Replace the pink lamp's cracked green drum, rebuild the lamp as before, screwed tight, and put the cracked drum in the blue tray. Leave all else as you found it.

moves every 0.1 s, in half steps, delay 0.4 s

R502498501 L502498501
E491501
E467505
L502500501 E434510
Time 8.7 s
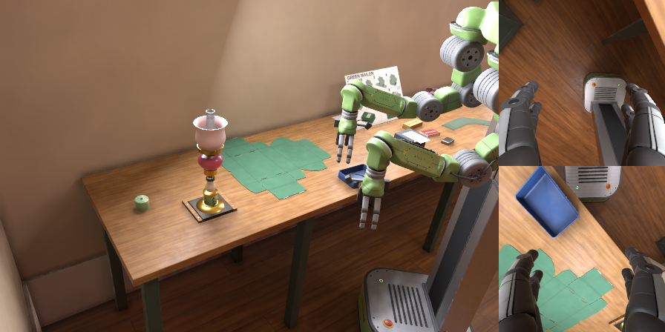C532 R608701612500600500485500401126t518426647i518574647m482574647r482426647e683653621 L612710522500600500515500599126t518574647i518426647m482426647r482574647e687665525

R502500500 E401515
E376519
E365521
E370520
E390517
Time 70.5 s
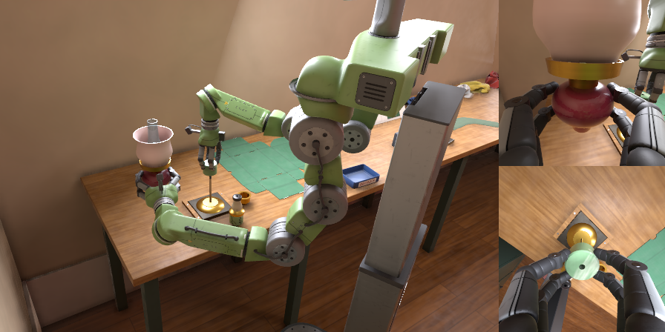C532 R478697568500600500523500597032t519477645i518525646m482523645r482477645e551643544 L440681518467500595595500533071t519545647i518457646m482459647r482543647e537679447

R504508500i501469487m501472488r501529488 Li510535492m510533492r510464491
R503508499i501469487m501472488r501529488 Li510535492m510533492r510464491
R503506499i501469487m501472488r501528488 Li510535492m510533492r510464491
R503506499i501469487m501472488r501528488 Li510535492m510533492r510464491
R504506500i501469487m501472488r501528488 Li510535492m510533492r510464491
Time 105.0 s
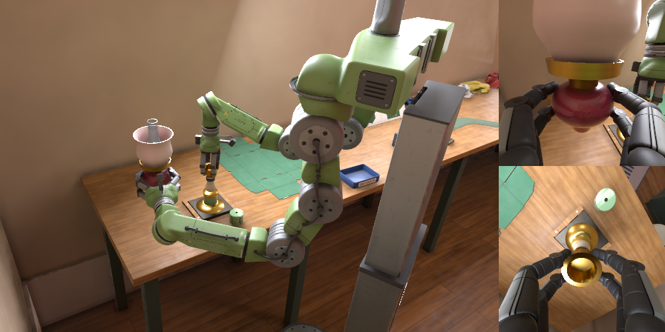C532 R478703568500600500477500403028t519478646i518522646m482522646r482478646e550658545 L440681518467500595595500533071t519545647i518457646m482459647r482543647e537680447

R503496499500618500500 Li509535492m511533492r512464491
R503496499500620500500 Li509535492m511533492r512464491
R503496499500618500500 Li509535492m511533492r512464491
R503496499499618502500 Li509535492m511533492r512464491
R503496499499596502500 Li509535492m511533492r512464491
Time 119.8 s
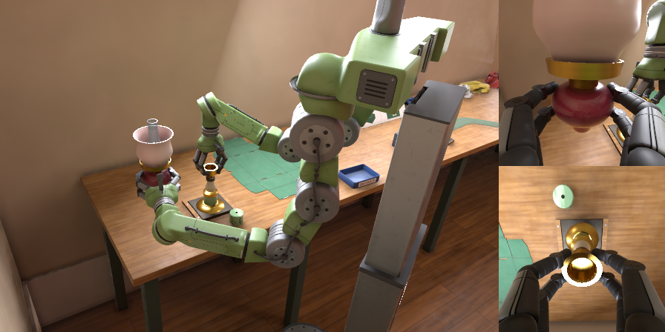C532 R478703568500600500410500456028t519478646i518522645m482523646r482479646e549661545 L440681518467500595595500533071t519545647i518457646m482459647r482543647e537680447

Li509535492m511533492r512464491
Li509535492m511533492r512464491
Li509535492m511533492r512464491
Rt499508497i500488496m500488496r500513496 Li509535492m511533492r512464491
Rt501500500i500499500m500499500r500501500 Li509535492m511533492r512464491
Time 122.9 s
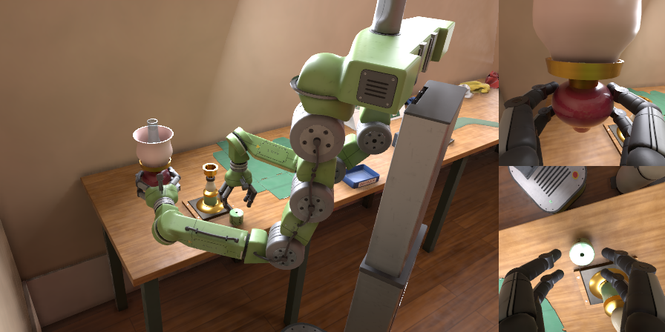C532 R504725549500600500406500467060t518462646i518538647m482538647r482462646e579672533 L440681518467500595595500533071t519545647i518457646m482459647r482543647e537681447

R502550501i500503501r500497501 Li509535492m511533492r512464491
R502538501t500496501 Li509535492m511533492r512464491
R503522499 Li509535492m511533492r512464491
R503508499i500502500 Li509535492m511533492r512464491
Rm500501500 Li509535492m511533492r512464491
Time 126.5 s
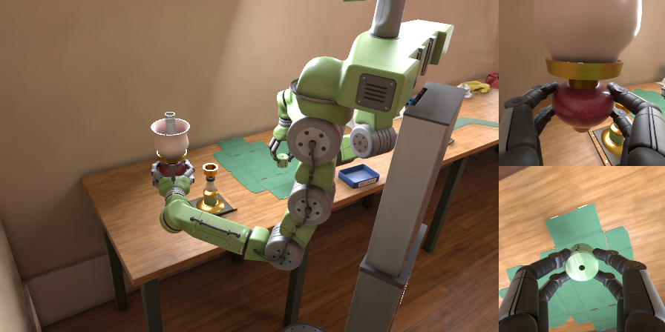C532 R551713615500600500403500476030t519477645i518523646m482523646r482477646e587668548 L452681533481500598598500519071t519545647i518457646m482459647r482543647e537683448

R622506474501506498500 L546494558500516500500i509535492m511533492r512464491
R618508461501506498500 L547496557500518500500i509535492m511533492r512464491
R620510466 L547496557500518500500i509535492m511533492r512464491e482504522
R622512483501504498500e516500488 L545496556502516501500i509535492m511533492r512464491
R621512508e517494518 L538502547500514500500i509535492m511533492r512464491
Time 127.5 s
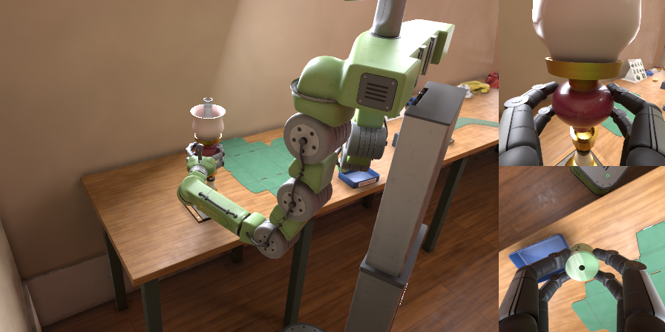C532 R616717617499600500401499486030t519477645i518523646m482523646r482477646e600667541 L477682566511500599599500489071t519545647i518457646m482459647r482543647e532682456

R536500517 Li509535492m511533492r512464491
Li509535492m511533492r512464491
Li509535492m511533492r512464491
Li509535492m511533492r512464491
R501496498i501469486m501470486r501531486 L501496498i509535492m511533492r512464491
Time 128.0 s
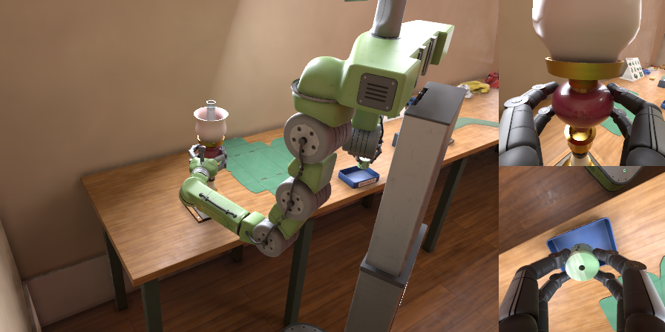C532 R639720630500600499401499484030t519477645i518523646m482523645r482477646e610664558 L478685567513500599599500487071t519545647i518457646m482459647r482543647e531682457

Ri501469486m501470486r501531486 Li509535492m511533492r512464491
Ri501469486m501470486r501531486 L502496496i509535492m511533492r512464491
Ri501469487m501470487r501531486 Li509535492m511533492r512464491
R500496496i501469487m501470487r501531486 Li509535492m511533492r512464491
Ri501469487m501470487r501531486 Li509535492m511533492r512464491
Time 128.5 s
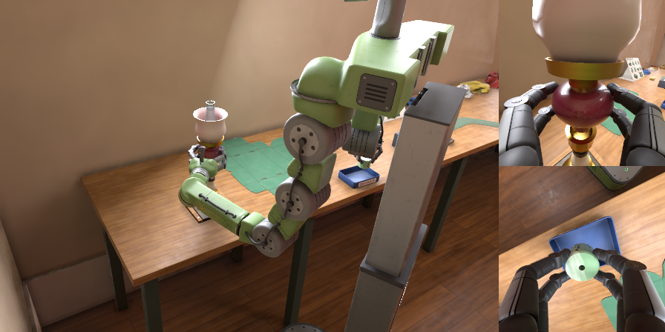C532 R639720630500600500401500484030t519477645i518523646m482523645r482477646e610664559 L478685567513500599599499487071t519545647i518457646m482459647r482543647e531682457

Ri501469487m501470487r501531486 Li509535492m511533492r512464491
Ri501469486m501470487r501531486 Li509535492m511533492r512464491
Ri501469486m501470487r501531486 L500496496i509535492m511533492r512464491
Ri501469487m501470487r501531486 L498500495i509535492m511533492r512464491
R499504497i501469487m502470487r502531486 L498506495i509535492m511533492r512464491
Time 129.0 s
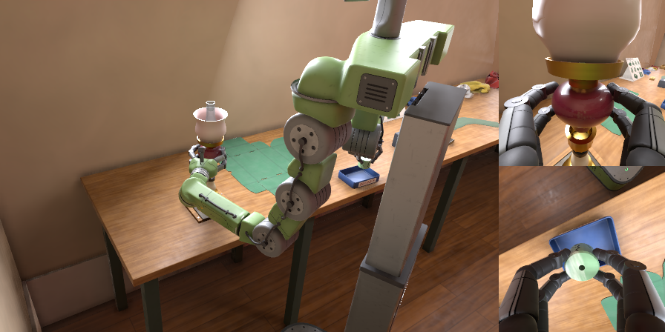C532 R639720630500600500401500484030t519477645i518523646m482523645r482477646e610664559 L478685567513500599599499487071t519545647i518457646m482459647r482543647e531682457

R495514497i502469486m502470487r502531486 L500514496i509535492m511533492r512464491
R493526496i502469486m502470487r502531486 L499518497i509535492m511533492r512464491
R495536497i502469486m502470487r502531486 L501516498i509535492m511533492r512464491
R499540497i502469487m502470487r502531486 L502516496i509535492m511533492r512464491
R499542497i502469487m502470487r502531486 L502518496i509535492m511533492r512464491
R502536496t499519493i502469486m502470487r502531486 L500512496i509535492m511533492r512464491
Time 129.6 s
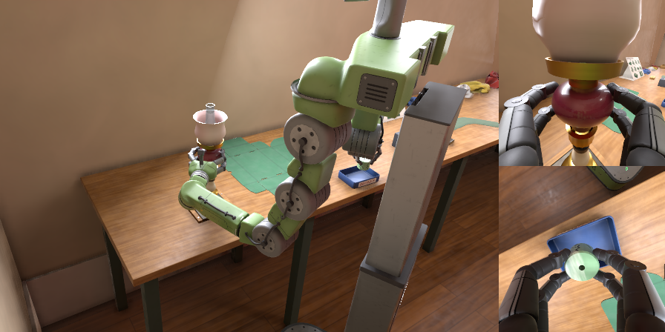C532 R639722630500600500401500484030t519477645i518523646m482523645r482477646e610665559 L478688567513500599599499487071t519545647i518457646m482459647r482543647e530682457

R500530496i502469486m502470487r502531486 L500506496i509535492m511533492r512464491
R500520496i502469486m502470487r502531486 Li509535492m511533492r512464491
R502512496i502469486m502470487r502531486 L502498496t498479496i509535492m511533492r512464491
R501502498t499520492i502469486m502470487r502531486 Li509535492m511533492r512464491
Ri502469486m502470487r502531486 Li509535493m511533492r512465491
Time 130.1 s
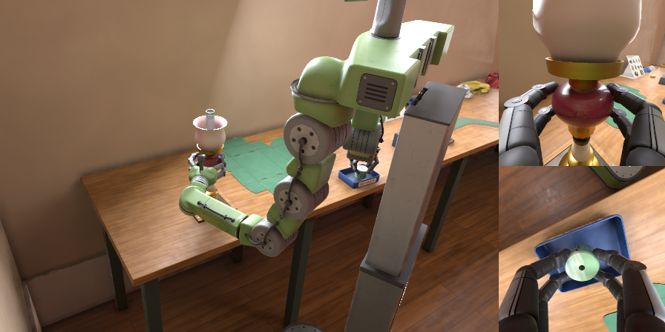C532 R638734630500600499401500484030t519477645i518523646m482523645r482477646e610668559 L478693567513500599599499487071t519545647i518457646m482459647r482543647e530682457

Ri502469486m502470487r502531486 Lt498479497i509535492m511533492r512465491
Ri502469486m502470487r502531486 Li509535492m511533492r512465491
Ri502469486m502470487r502531486 Li509535492m511533492r512465491
Ri502469486m502470487r502531486 L502496496i509535492m511533492r512465491
Ri502469486m502470487r502531486 Li509535492m511533492r512465491
Ri502469486m502470487r502531486 Li509535492m511533492r512465491
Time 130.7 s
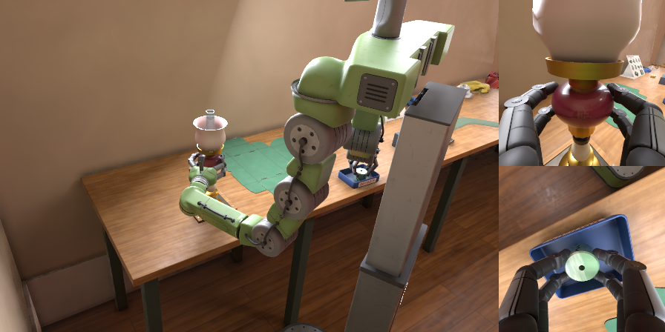C532 R638737630500600500401500484030t519477645i518523645m482523645r482477646e610669559 L478693567513500599599500487071t519545646i518457647m482459647r482543646e530682458

Ri502469486m502470487r502531486 Li509535492m511533492r512465491
R502500496t499512496i501481493m501481493r501520493 L499498497t499487499i503522497m506521497r503478497
Rt500502499i500496499m500496499r500504499 L499500497t500498500i501504500m501504500r501496500
Rt500499500i500501500m500501500r500499500 Lt500501500i500499500m500499500r500501500
Rt500499500i500501500m500501500r500499500 Lt500501500i500499500m500498500r500501500
Rt500499500i500501500m500501500r500499500 Lt499501500i500498500m500498500r500501500
Rt500498500i500502500m500502500r500498500 Lt499502500i500498500m500498500r500502500
R501494498t500492500i500508500m500508500r500492500 L500500491t499507500i500493500m500490500r500506500
R501476498t500488501i500511501m500512501r500488500 L499500481t500513500i500488500m500483500r500513500
R501456498t500492501i500508501m500508501r500492500 L497498467t500512500i500487500r500513500
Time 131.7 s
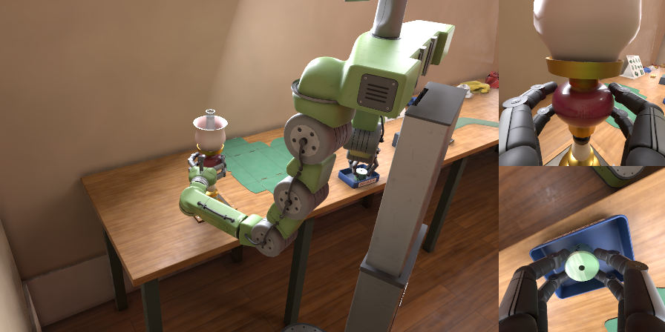C532 R638737630500600500401500484035t519474646i518526646m482526646r482474646e610669559 L478693567513500599599500487077t519548646i518455647m482457647r482546646e530682458

R501440498 L495498450t500505500i500492500r500508500
R499430497i500501500 L494500435
R499424497t500501500 L491498423
R501430498 L490498413
R501442498 L490500408
R501460498 L491500416
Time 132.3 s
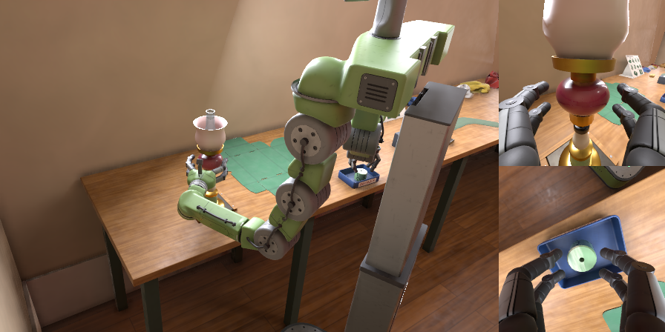C532 R638729630500600500401500484056t519463647i518536647m482536647r482464646e610667558 L477693560513500599599500487104t519561647i518441647m482440647r482560647e532683455

R501480498 L493498433
L495498454
L496500478
hold
L501498498
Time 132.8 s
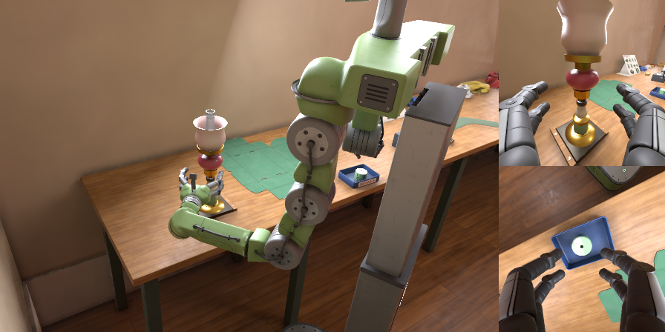C532 R638712630500600500401500484056t519464647i518536647m482536647r482464646e610662559 L474693538512500599599500488103t519560647i518441647m482440647r482560647e538684448

hold
hold
hold
hold
hold
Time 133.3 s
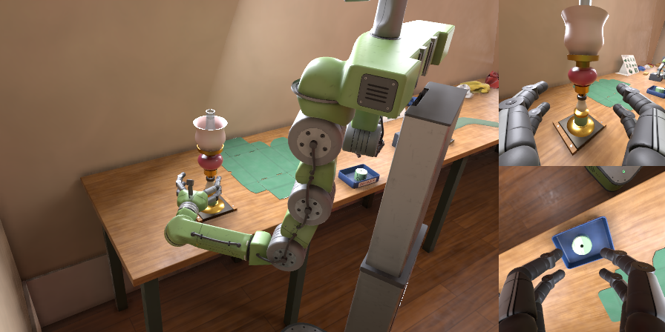C532 R638712630500600500401500484056t519464647i518536647m482536647r482464646e610662560 L473693532513500599599499487103t519560647i518441647m482440647r482560647e538684447

hold
hold
hold
hold
hold
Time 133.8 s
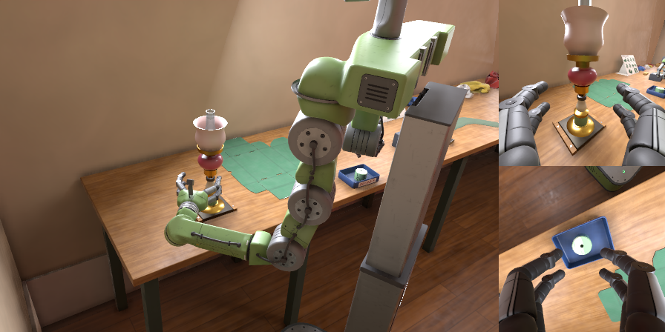C532 R638712630500600500401500484056t519464647i518536647m482536647r482464646e610662560 L473693532513500599599499487103t519560647i518441647m482440647r482560647e538684447

done
